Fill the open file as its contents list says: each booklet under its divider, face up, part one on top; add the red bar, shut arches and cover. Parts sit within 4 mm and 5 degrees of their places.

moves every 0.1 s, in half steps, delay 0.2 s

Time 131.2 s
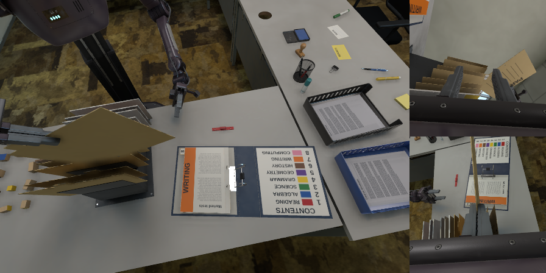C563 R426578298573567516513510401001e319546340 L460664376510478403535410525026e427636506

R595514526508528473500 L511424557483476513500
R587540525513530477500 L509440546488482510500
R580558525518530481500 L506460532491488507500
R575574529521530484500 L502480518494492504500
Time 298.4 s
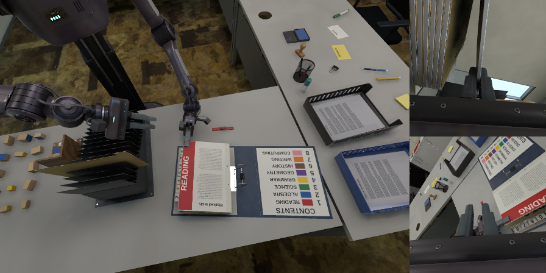C563 R447625328579559518479553418013e318580335 L466697340492499400517401500004e442642461

R429490468482474521500e498444499
R425486467482474521500e499444502
R420488467482474521500
R417486464482474521500
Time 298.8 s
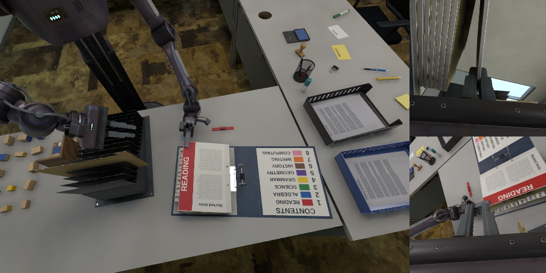C563 R431623320565572523490538408013e315568335 L466697340492499400517401500004e442641460

R414486461483474524500
R411488459483474524500
R408492460485474524500
R405498462485476524500e517452512
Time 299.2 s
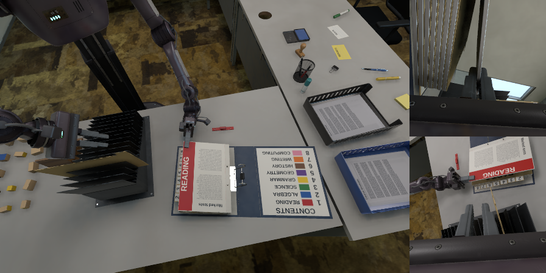C563 R415621312550583524501527404013e314557336 L466697340492499400517401500004e442641460

R407516464486476522500e513462511
R415532471486478521500
R442542485491486514500
R474542497495494507500
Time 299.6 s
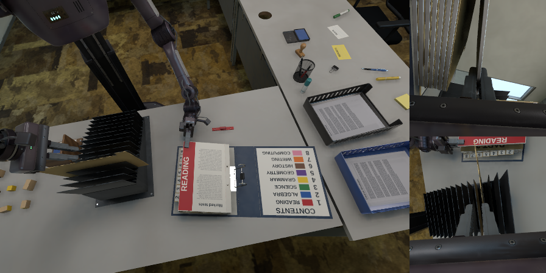C563 R393625303530593521516517403013e315549339 L466697340492499400517401500004e442642460

R490530503
hold
hold
hold
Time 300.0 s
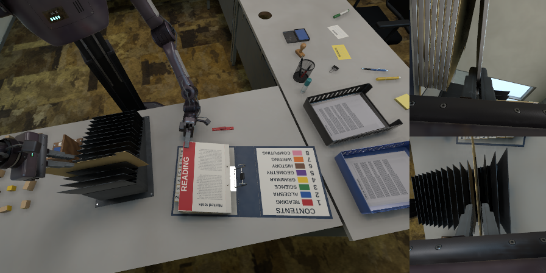C563 R392630302528594521517516403013e314551338 L466697340492499400517401500004e442642460

hold
hold
R499498504
R500498506 L499494504
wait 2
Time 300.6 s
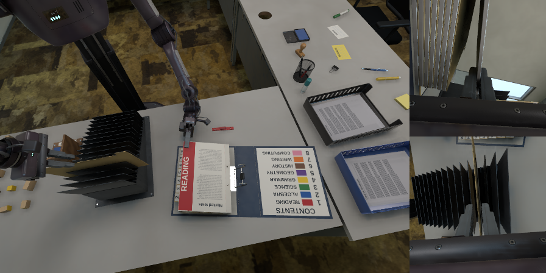C563 R392630303528594521517516403013e314551338 L466697340492499400517401500004e442642460

hold
R498514506 L497496501498500499527
R497530508
R497538509
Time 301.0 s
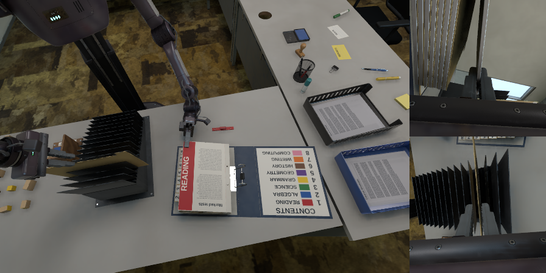C563 R392631303528594520517516403013e314552338 L466697340492499400517401499004e442642461

R497538509
R497538509
R497532508
R498518506
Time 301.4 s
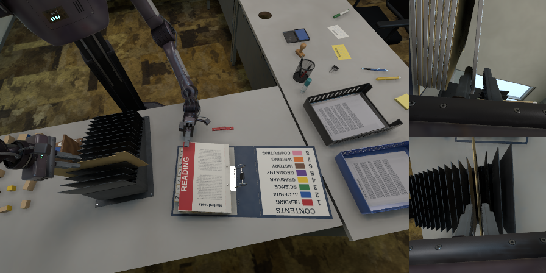C563 R391639304528594521517516403013e313556337 L465697340492499400517401500030e442642461

hold
hold
R499498504500500500487
hold
hold
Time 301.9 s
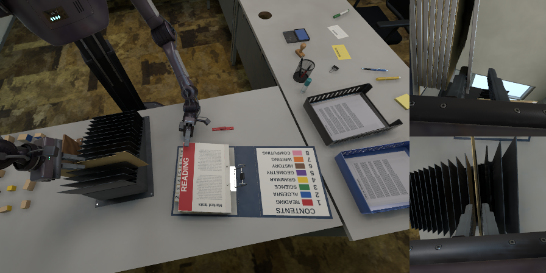C563 R391642305528594521517516403013e313557336 L465697340492498400517401500031e442642460

hold
hold
hold
R499494502 L497498503498502499500
R500472500 L483498511498508499500
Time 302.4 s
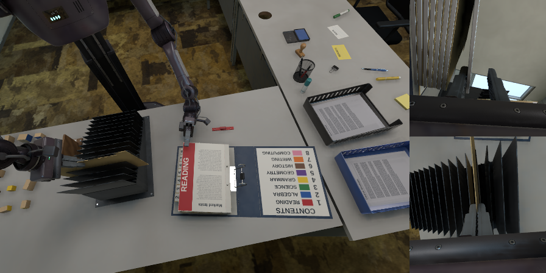C563 R391642305528594521517516403001e313557336 L465697340492498400517401500031e442642460

R501446498499500497500 L470498519500514500500
R506418496500502489500e493468508 L458498527500518500500
R508400496503504480500 L456492533500518500500
R513398494506504472500 L470482547500512500500
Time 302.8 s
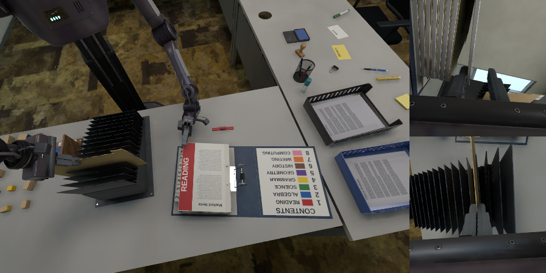C563 R392629303533592520517515403001e311553338 L459697344482498402516401499031e443641463

R519408494506506466500 L485470560497504503495e494504564
R532416494507506462500 L498450565493494508500e473506580
R539422497507504462500 L506432566487484512500
R550418497505504463500 L510420565484478515500
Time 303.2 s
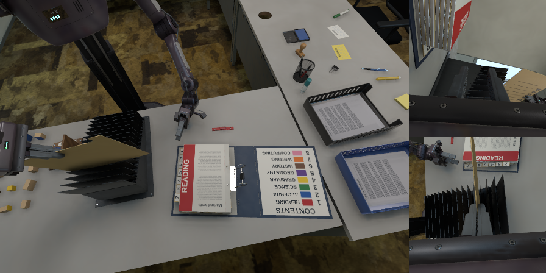C563 R398609302557579523517516403001e302552339 L456688356482494402520402502027e441642478

R563412497504504465500 L512416562483476517500
R575412499505506470500 L514414562481474517500
R582416502506506472500 L516416563481474517500
R590428503506508477500 L515416565482474519500
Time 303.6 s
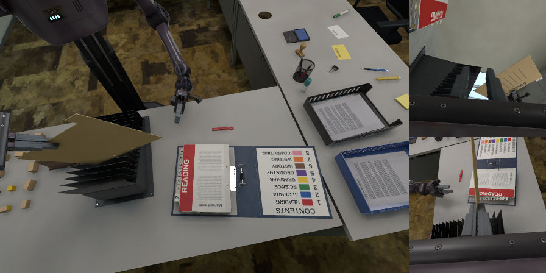C563 R410593301573564523518515403001e302555338 L458673368499483401529406516026e427641496

R598442506507512479500e548506492 L513416564482474519500
R603468509509518482500 L514420562481476517500
R603498514512524483500 L513426558482478515500
R596532518516528486500 L509442546487482512500
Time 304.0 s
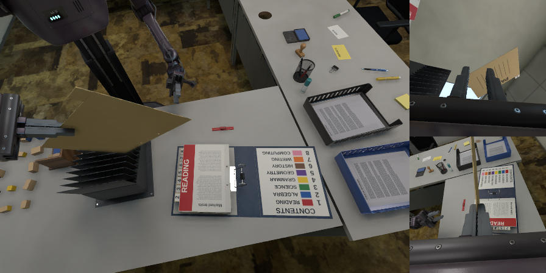C563 R434581303585549518510520402001e311557337 L461653384522471407537414535026e409637507

R584560520517530489500 L506460532490486509500
R570576523518532492500 L502478518
R559584530520532492500 L500492506497498501500
R554586539521528495500e525560502
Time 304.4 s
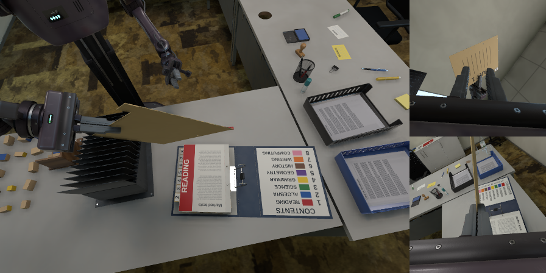C563 R451592306591542506492531405001e318570335 L462646389531468411538418543026e399634510

R550586545523526495500e528554504 Le496504492
R546582555525526496500e531554507
R542582560527526497500
R541570568527522495500
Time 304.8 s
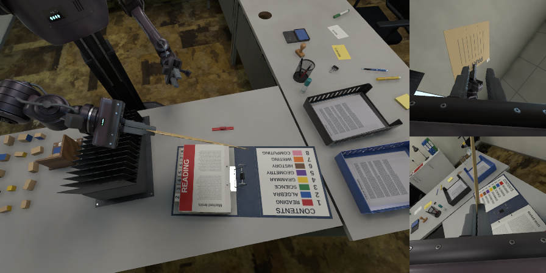C563 R462611315592539494474548416001e324582336 L462646389531467411538418543026e398634510

R539568576529520496500
R537558581530518494500
R535550587532516494500e536550524
R533542593532514494500e538542524
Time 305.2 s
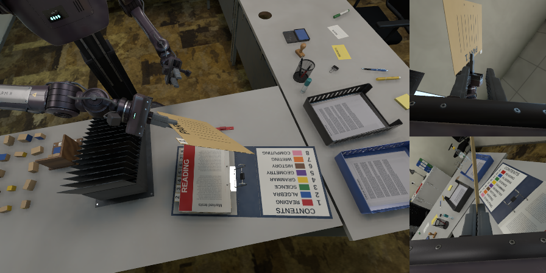C563 R472627333592538487463568437001e331596340 L463646389531467411538418543026e398634510

R529532591530512494500
R520522575523508495500
R513510553516504497500
R505502527510502497500
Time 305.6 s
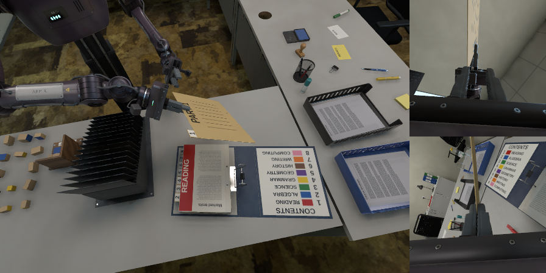C563 R478634350592538487461579453001e338605345 L463646390531467411538419543026e398634510

hold
hold
L497498501
hold
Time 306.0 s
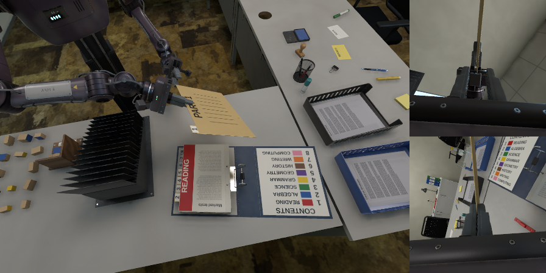C563 R479635353592537488461582457001e339606347 L463646389531467411538418543026e398634510

hold
hold
R496498501 L496500501
hold
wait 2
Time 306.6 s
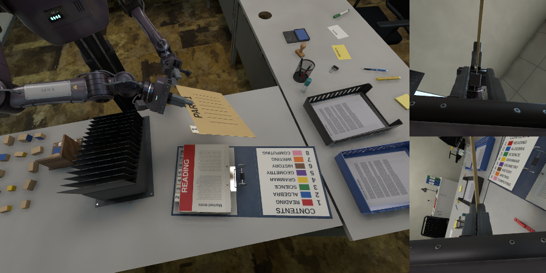C563 R479635353592537488461582457001e339606347 L462646389531467411538418543026e398634510

L504492484
L510484467
L512480455
L513482453
L512484460
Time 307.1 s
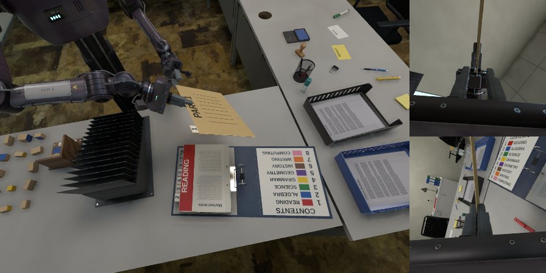C563 R479635353592537488461582457001e339606347 L464644385531467411538419543026e400637506

L509486469
L502492482
L498496495
hold
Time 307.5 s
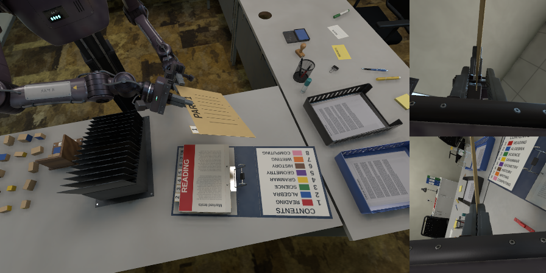C563 R479635353592537488461582457001e339606347 L467641376531467411538419543026e403640500

L497498503500500500474
L497498501
hold
hold
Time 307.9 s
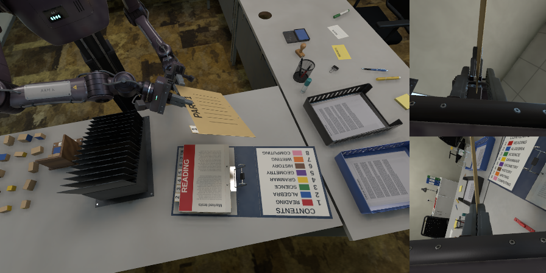C563 R479635353592537488461582457001e339606347 L467641376531468411539419543026e403640501

L497498501
hold
hold
hold
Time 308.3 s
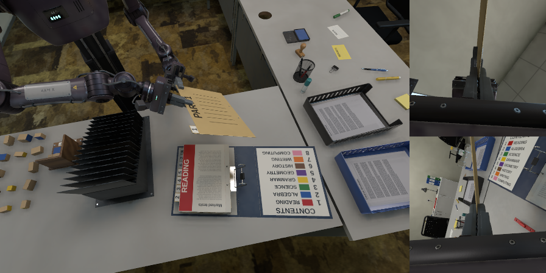C563 R479634353592537488461582457001e339606347 L467641376531468411539419543001e403640500

R496498501500500500521
hold
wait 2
R497498501
hold
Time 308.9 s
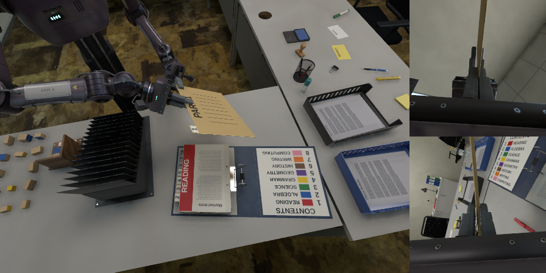C563 R479634353592538488461582457021e339606346 L467641376531468411539418543001e403640501

R496496501 L497498501
R487492500 L504502501
R478486496 L509506503
R466480494e473488486 L515508505
R460476494 L516512502501500498500
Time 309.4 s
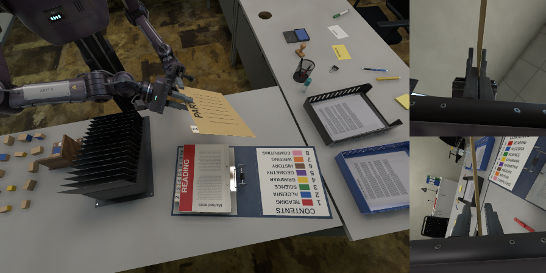C563 R477633352592538488461582457022e337606346 L469642376531468411539419543001e404640500

R465480496 L506530483506506494500
R477488498 L493548461513512488500
R490494498 L484564443517516483500
L481576436522520480500
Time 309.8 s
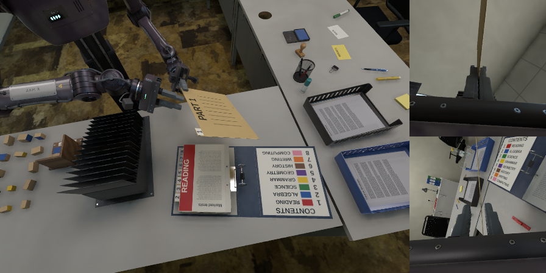C563 R470629351592537488461582457022e331604343 L470647374527470409538416539001e411642498

L479580433523522478500
L479580433523522478500
L475582434522520480500
L474584437521518482500
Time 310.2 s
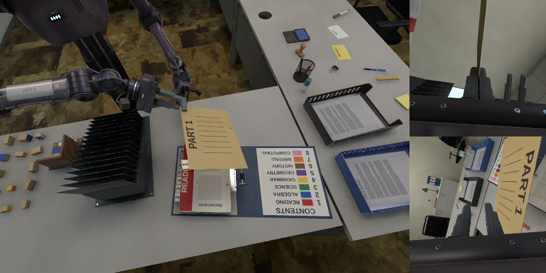C563 R470629351592538488461582457022e330604343 L467664359509482402529406520001e427644489

L470584442518516485500
L468578448513512488500
L469562461
L477542477503502497500
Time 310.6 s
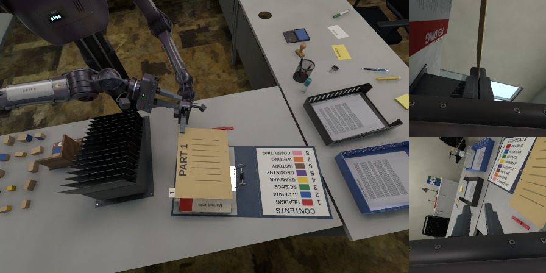C563 R470629351592538488461582457022e330604343 L461685344494497400518402502001e436644474

L486520491
hold
L497498503
hold
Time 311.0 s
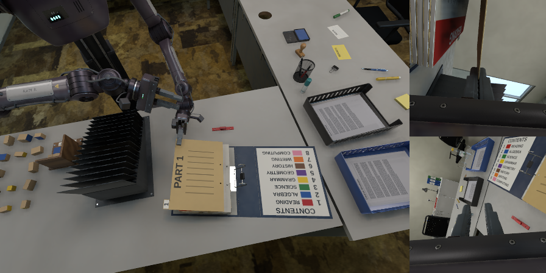C563 R470629351592537488461582457022e330604343 L458691341493499400517401500001e437644468

L500498500
L511498500
L522500499
L530500500
